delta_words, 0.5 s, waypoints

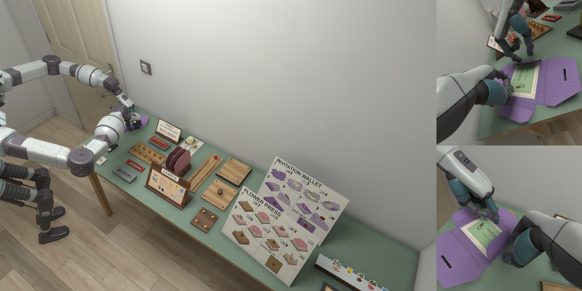R -529 1435 1486, -20 98 3, 69 12 72, 12, tips 22 35 154, 23 81 155, 9 54 93. L -590 1455 1641, 2 100 -1, -90 2 43, 0, tips 45 -96 117, 40 -136 150, 8 -50 80. Base. Camera 1466, 3 73 68, 100 -4 0

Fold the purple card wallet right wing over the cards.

R left 14 up 4 away 27 tipnear 6 ccw 12 tipright 8 open 1t500500499i500501500m500500500 L left 1 down 4 near 1 tipaway 1 tipleft 1t500499500i501499499m500500500
